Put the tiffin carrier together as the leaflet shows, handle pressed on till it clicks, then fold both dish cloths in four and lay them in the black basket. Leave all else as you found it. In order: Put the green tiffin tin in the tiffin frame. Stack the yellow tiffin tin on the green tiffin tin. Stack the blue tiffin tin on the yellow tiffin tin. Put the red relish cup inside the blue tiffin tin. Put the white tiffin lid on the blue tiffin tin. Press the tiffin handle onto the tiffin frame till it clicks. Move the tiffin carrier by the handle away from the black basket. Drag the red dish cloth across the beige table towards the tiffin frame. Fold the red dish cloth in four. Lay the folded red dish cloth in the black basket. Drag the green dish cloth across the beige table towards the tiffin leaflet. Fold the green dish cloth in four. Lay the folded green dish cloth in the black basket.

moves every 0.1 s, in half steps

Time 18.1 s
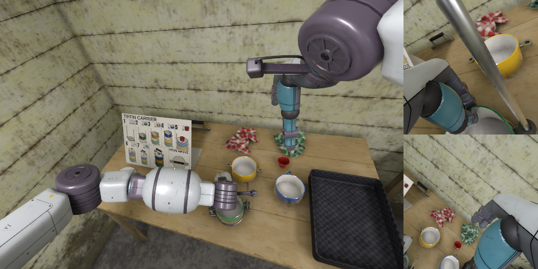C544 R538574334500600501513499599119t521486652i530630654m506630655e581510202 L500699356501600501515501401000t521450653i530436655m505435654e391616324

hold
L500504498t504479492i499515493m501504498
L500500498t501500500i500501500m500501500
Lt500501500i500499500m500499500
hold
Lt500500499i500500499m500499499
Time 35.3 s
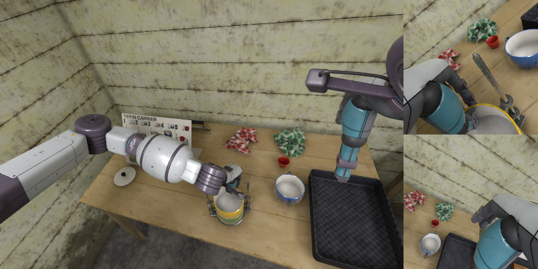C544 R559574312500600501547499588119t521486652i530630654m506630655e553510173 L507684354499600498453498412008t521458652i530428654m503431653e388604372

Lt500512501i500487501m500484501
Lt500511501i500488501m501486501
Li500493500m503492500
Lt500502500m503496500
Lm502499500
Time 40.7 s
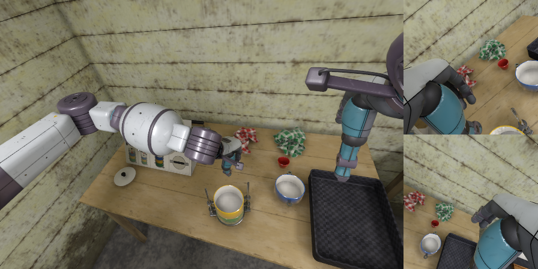C544 R559574312500600500547500588119t521486652i530630654m506630655e571556182 L507646354499600498453498412034t521469653i530415655m506415654e387584377

hold
Re503518508
hold
hold
hold
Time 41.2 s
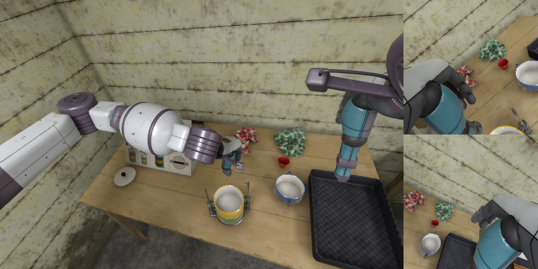C544 R560574312500600500547500588119t521486652i530630654m506630655e572559183 L507646354499600498453498412034t521469653i530415655m506415654e387584377

hold
R500524514500490500500t500501501i500499501m500498500 L500470500
R501552530502482500500t500505501i500495501m500495500e500496498 L492442503e493464507
R503580542500474500500t500508501i500492501m500492500e500490500 L462438514500502500500e458458513
R506590548500468500500t500511501i500491500m500490500e501488506 L425460524500504500500e417472515
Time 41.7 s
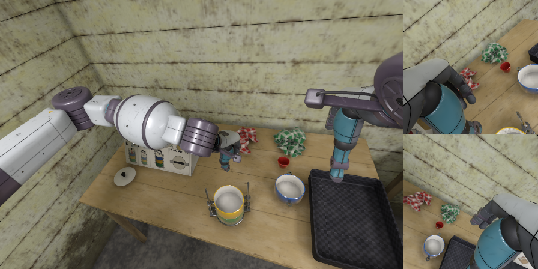C544 R560583317500600500537499593113t521490653i530621656m506626654e572558184 L504637355499600498452498412034t521469653i530415655m506415654e384579378

R502596552500466500500t500512501i500495499m500489500e502486514 L398482535500504500500e388488512
R501598555502466500500i500497498m500489500e502482522 L389502538500504500500e378498508
R503598554502468500500i500496499m500489500e503476532 L387512539500506500500e372502501
R506600552502468500500t500501498i500493499m500489500e505480542 L390514536e371504495
R508598551502466500500t500504499i500490500m500489500e504482552 L392510536500506500500e372500484
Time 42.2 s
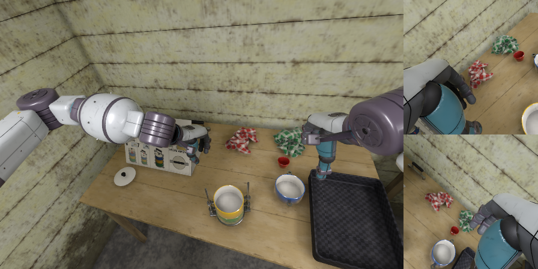C544 R561609331501600500508500600088t521502654i530613655m506609654e573553191 L476636365500600499449499414034t521469653i530415655m506415654e352578380

R508600549500466502500t500508500i500489500m500488500e504484562 L392512534e371500479
R506598552500468502500t500510500i500489500m500488500e504482572 L390512536500504500500e372498470
R504600552500468500500t500511500i500489500m500488500e501484581 L388514536498504502500e373498464
R505598554502466500500t500510500i500489500m500489500e498486587 L391512538498506500500e373496456
R504598552502466500500t500510500i500489500m500495500e497494594 L390512536500506500500e376496447
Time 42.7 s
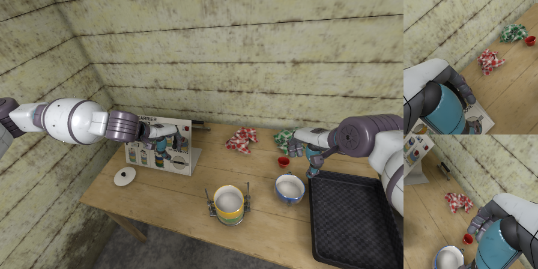C544 R563634345500600500477500597057t521516653i530596655m506590655e574549211 L448639375500600499444499417034t521469653i530415655m506415654e319577372

R506598552500468500500t500510500i500490500m500495500e494506598 L390514536500504500500e379496441
R506596552500468500500t500510500i500495500e492520599 L392510536500504500500e386494435
R506598552502468500500t500500499i500499500m500499500e491544595 L390512536500504500500e389494429
R506598552502466500500t501509498i500492498m500495499e492564588 L390512536500506500500e394492424
R504592550502468500500t500501500i500498500m500499500e481550596 L394510534e405490424
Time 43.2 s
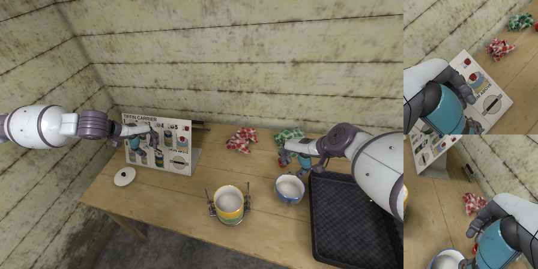C544 R565660358500600500450500586040t521525653i530586654m506586654e572557236 L420642384500600500441500420034t521469653i530415655m506415654e288576354

R503592546500470500500t500504500e468522615 L400512533500504500500
R505576542500474498500t500501500i500501500m500501500e457496619 L411508529500504500500
R503556530500480498500t501515497i500491498m500496499e462494591 L425510524
R500524514t500501500i500501500m500501500e481494544 L454506516500502500500
Rt500503500i500499500m500499500e494494511
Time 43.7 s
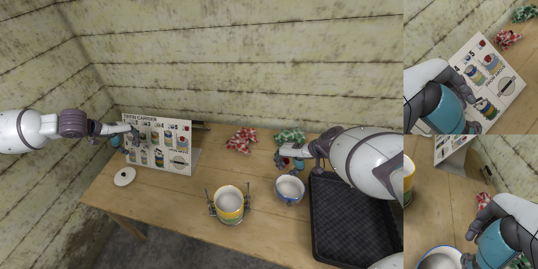C544 R565677367500600500433500575023t522537651i530579653m506582654e565560260 L399645392500600500438500421034t521469653i530415655m506415654e272574339

R502498498t499494502i500506502m500503501 L502496498
Ri500503501
hold
hold
R498496502
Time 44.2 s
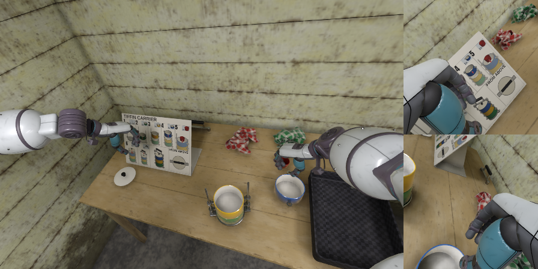C544 R566677367500600500434500575034t521531653i530585655m506585655e564560260 L399645392500600500438500421034t521469653i530415655m506415654e272574339

R498496502 L498500502
hold
hold
hold
hold
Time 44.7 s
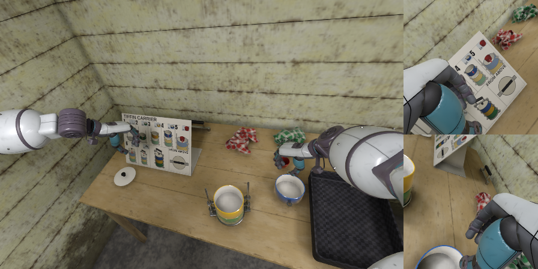C544 R565676368500600500434500575034t521531653i530585655m506585655e564559261 L399645392500600500438500421034t521469653i530415655m506415654e272574339

hold
R502498498
R503496495
R509490492500500498500
R513484490
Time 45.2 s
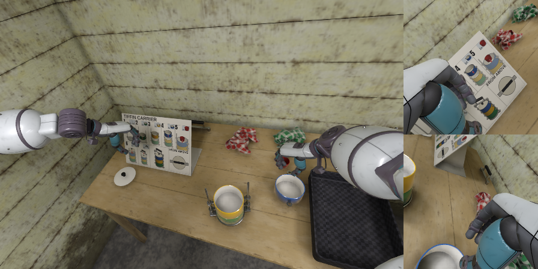C544 R567675366501600500434501575034t521531653i530585655m506585655e565559260 L399645392500600500438500421034t521469653i530415655m506415654e272574339

R518478487500500498500
R521474480499500496500
R526468475
R528466471499500496500
R531462469
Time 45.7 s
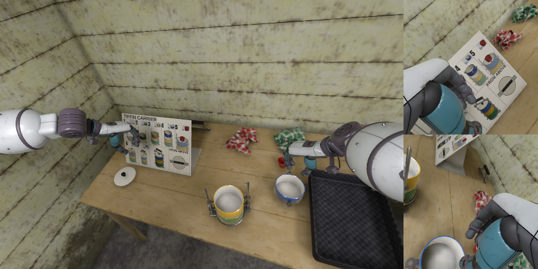C544 R573667360504600500434503575034t521531653i530585655m506585655e566553253 L399645392500600500438500421034t521469653i530415655m506415654e272574339

R533458464497500496500
R536454460497500496500
R535450456497500494500
R537448451
R534448446497502496500
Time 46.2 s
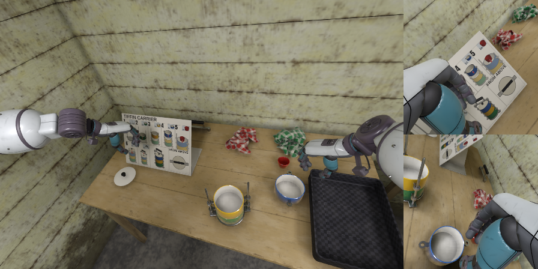C544 R582655349508600499434506575034t521531653i530585655m506585655e569545241 L399645392500600500438500421034t521469653i530415655m506415654e272574339

R535450442497502496500
R533448440497502494500
R530448438e507476430
R528448435497502496500e506480426
R524454433
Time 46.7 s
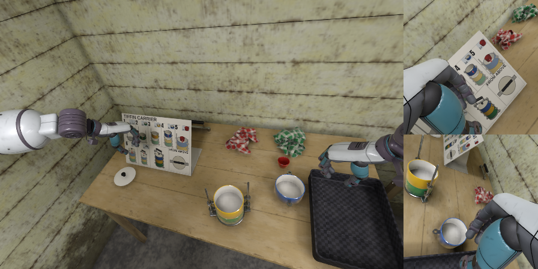C544 R590641332511599497436510576034t521531653i530585655m506585655e571538223 L399645392500600500438500421034t521469653i530415655m506415654e272574339

R519452432497500496500
R517458430
R513460431498502498500
R507464434
R502468435500500498500
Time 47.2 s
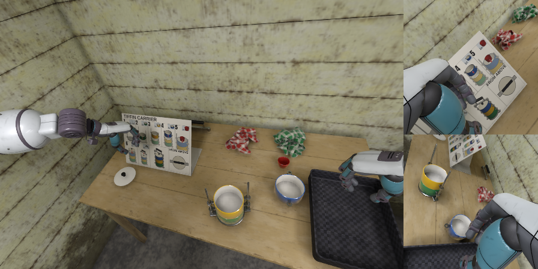C544 R593631314513599496437511577034t521531653i530585655m506585655e570535203 L399645392500600500438500421034t521469653i530415655m506415654e272574339

R498472438e497518419
R495476442e496522424
R491482447500500500500
R486482452
R480488455500498500500
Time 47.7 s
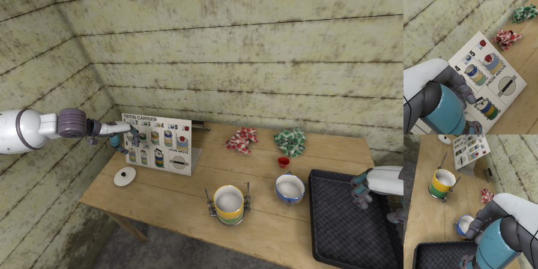C544 R590626300514599498436511576034t521531653i530585655m506585655e569540183 L399645392500600500438500421034t521469653i530415655m506415654e272574339

R477490461502498500500
R474490468502496500500
R473494470502496500500
R472496476504496499500
R469496483504496499500
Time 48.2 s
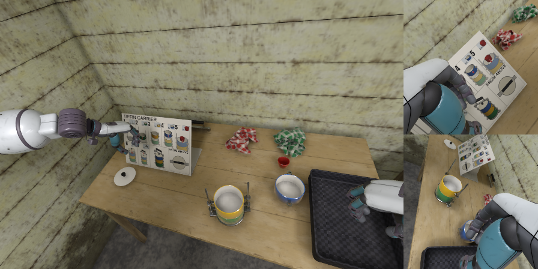C544 R583624292515599502434509575034t521531653i530585655m506585655e567553169 L399645392500600500438500421034t521469653i530415655m506415654e272574339

R467496487504496499500
R466496493504494499500e496542478
R465498496504494497500e499540482
R467494499504494497500e498540486
R466498502504494497500
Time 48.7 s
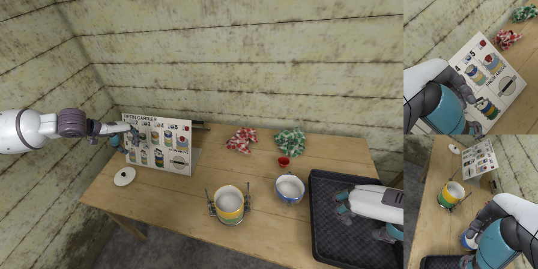C544 R575623291517598506430508571034t521531653i530585655m506585655e566565163 L399645392500600500438500421034t521469653i530415655m506415654e272574339

R466496505506494497500e499546494
R469492509506496497500e495546495
R471494509506496497500e498544500
R471492509506494497500e498540502
R471492511506494499500e499536504
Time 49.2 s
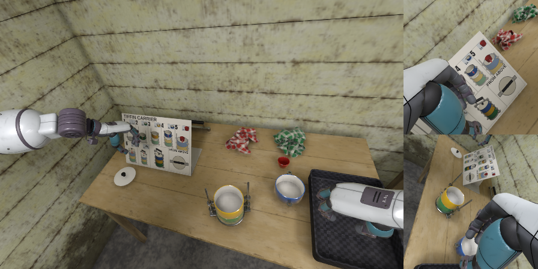C544 R567621294520597512427507568034t521531653i530585655m506585655e565577162 L399644392500600500438500421034t521469653i530415655m506415654e272574339

R475496510504496497500e501528506
R477498510504496497500e501528508
R479494509504496497500e501528508
R481490509e499526506
R485496507502498500500e499520508
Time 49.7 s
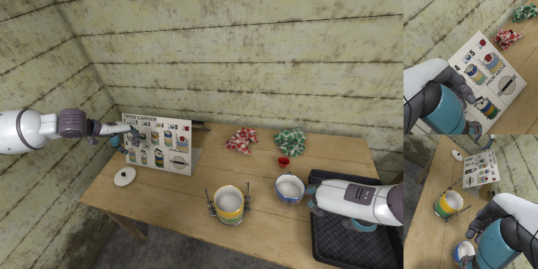C544 R561619297521596515426506566034t521531653i530585655m506585655e566584164 L399645392500600500438500421034t521469653i530415655m506415654e272574339

R489494506504498497500e499516506
R490502504 L500508498498500500500
R494498503
hold
hold
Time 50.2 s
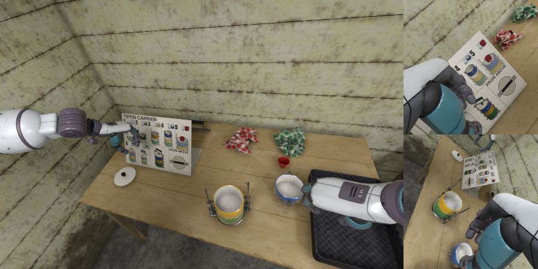C544 R559619297522596516425506566034t521531653i530585655m506585655e566586165 L399645392500600500438500421034t521469653i530415655m506415654e272574339

R500500500
hold
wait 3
R500502498
hold
R502502498
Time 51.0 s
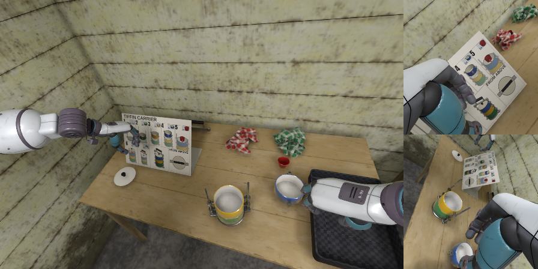C544 R559619297522596516425506566034t521531653i530585655m506585655e565586165 L399645392500600500438500421034t521469653i530415655m506415654e272574339

hold
R500500500
hold
R500500500
R504504501
R509508505500500502500
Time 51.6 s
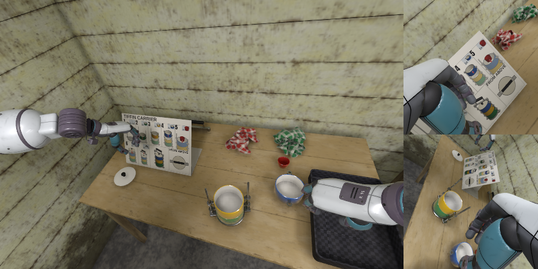C544 R560620297522596516425506566034t521531653i530585655m506585655e565586165 L399645392500600500438500421034t521469653i530415655m506415654e272574339

R513514508501502506500
R518518511501502506500
R523526515501504508500
R525532518501504508500
R526538522502504510500e500540522
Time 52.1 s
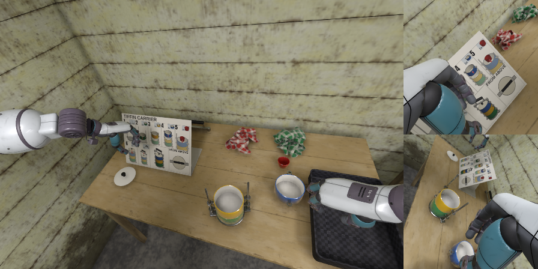C544 R565626301516597517427500568034t521531653i530585655m506585655e565593168 L399645392500600500438500421034t521469653i530415655m506415654e272574339

R527544528502504510500e503536528
R528550532500502510500e502542534
R524554537500502510500e501546540
R521556543500502512500e501544546
R516566548498500512500e500546553
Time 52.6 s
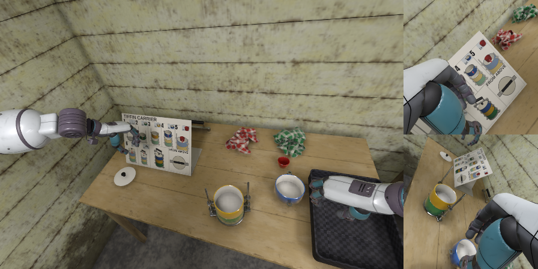C544 R571641310505599516428492569034t521531653i530585655m506585655e566605177 L399645392500600500438500421034t521469653i530415655m506415654e272574339

R513568555498500512500e500544561 L500500500
R508564560498498511500e500538565
R500570563497496509500e499536571
R495568568497496507500e500534575
R492562572497496507500e499526579
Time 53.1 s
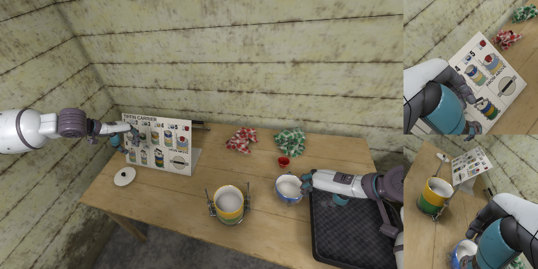C544 R572658326495599514427487568034t521531653i530585655m506585655e566615196 L399645392500600500438500421034t521469653i530415655m506415654e272574339

R488562573495494505500e497522584
R486554573496492503500e496514586
R481550572496492501500e496508586
R479546570494492501500e495502584
R481540568494492499500e495496584
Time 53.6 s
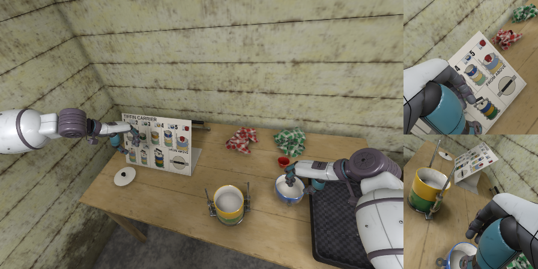C544 R567672345491599508423488563034t521531653i530585655m506585655e565619218 L399645392500600500438500421034t521469653i530415655m506415654e272574339

R484532563495490497500e493492580
R485524559495490495500e492488574
R487520555495492493500e491486568
R488518549495494493500e492484562
R491510544497494492500e493482556
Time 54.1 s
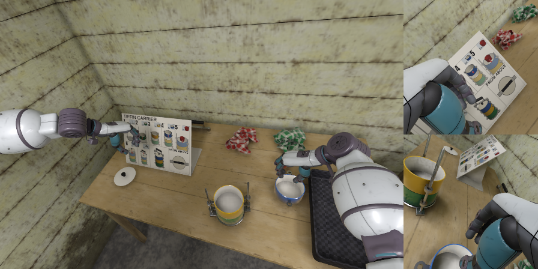C544 R564678359495600502418495557034t521531653i530585655m506585655e563616238 L399645392500600500438500421034t521469653i530415655m506415654e272574339

R494508537497494494500e492484548
R495506531497494494500e493486542
R498502527499496494500e495486533
R499500520499498496500e496488523
R498500512500498498500e497492517
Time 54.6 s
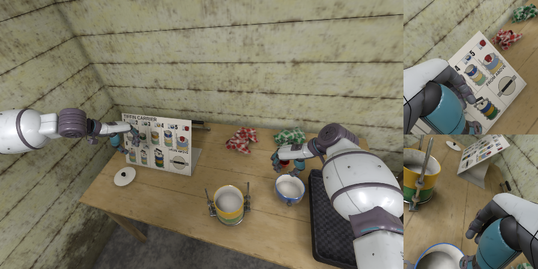C544 R563679366499600500416499554034t521531653i530585655m506585655e562612248 L399645392500600500438500421034t521469653i530415655m506415654e272574339

R499500506
R500502502500500498500
hold
hold
R488518498
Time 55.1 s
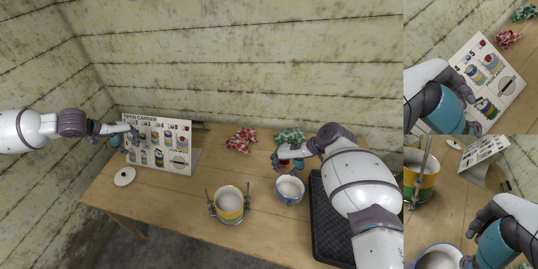C544 R563679367500600500415500553034t521531653i530585655m506585655e561611250 L399645392500600500438500421034t521469653i530415655m506415654e272574339

R474540500500498500500
R467564499
R472574503500498500500
R484576501
R492568501e484524511
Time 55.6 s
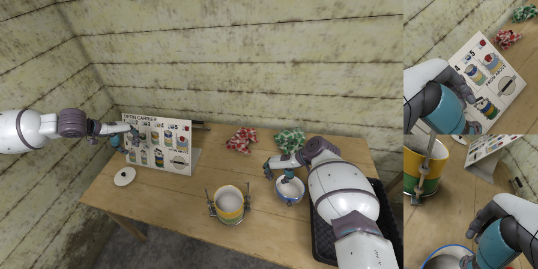C544 R557696367500600500415500552034t521531653i530585655m506585655e557619251 L399645392500600500438500421034t521469653i530415655m506415654e272574339

R500548500e489514508
R500530500e493510505
R500514500e496506503
R500504500
hold
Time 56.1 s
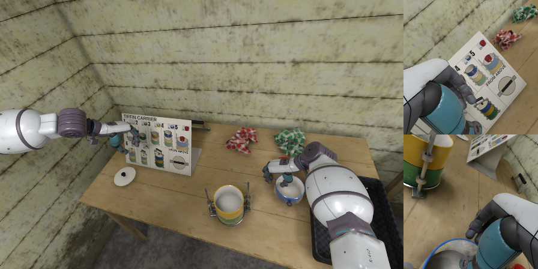C544 R557702367500600500415500552034t521531653i530585655m506585655e556622253 L399645392500600500438500421034t521469653i530415655m506415654e272574339

hold
Rt500503500i500497500m500498500
Rt500506500i500494500m500494500
Rt500506500i500494500
Rt500505500i500493500m500494500
Rt500505500i500493500m500494500
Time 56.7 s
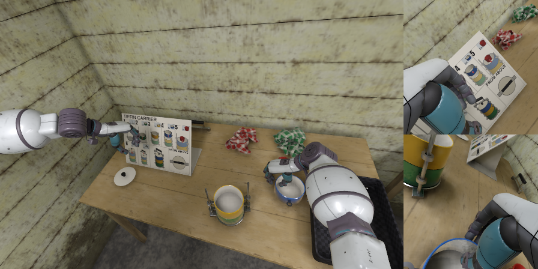C544 R557702367500600500415500552020t521537653i530578655m506579655e556622252 L399645392500600500438500421034t521469653i530415655m506415654e272574339

Rt500505500i500493500m500494500
Rt500505500i500493500m500494500
Rt500505500i500493500m500494500
Rt500505500i500493500m500494500
Rt500505500i500494500m500494500
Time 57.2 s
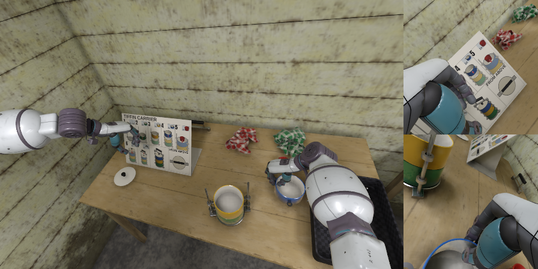C544 R557702367500600500415500552003t522545654i530568656m506569655e556622252 L399645392500600500438500421034t521469653i530415655m506415654e272574339

Rt500505500i500498499m500494500
hold
R500500500t501515494i500488495m500496497
Rt503529487i499477490m501492494
Rt505539480i498470486m501488492
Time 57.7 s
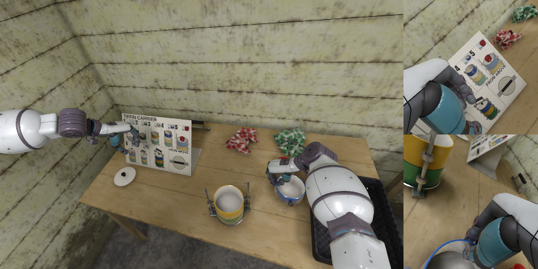C544 R557702367500600500415500552000t522548653i530564654m506565654e556622252 L399645392500600500438500421034t521469653i530415655m506415654e272574339

hold
hold
hold
R500470500
R500438500
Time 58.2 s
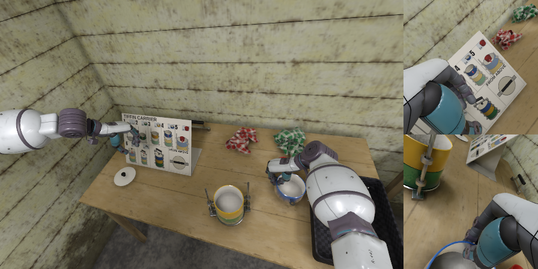C544 R557698367500600500415500552000t521548653i531563655m506565654e556621252 L399645392500600500438500421034t521469653i530415655m506415654e272574339

R502404500
R498394498e526454486
R500386498e526450486
R498384500e522452488
R491388497500506502500e522456484
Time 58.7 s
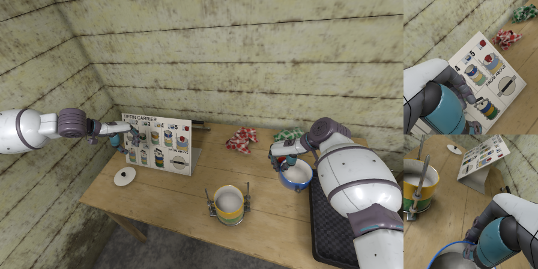C544 R557670367500600500415500553000t521548653i531563655m506565654e563610248 L399645392500600500438500421034t521469653i530415655m506415654e272574339

R483390497498510502500e523458478
R472390492500520500500e523458468
R458400489498528500500e524464460
R449408486500534500500e521466456
R443428485500536500500t506539480m500489494e519472456
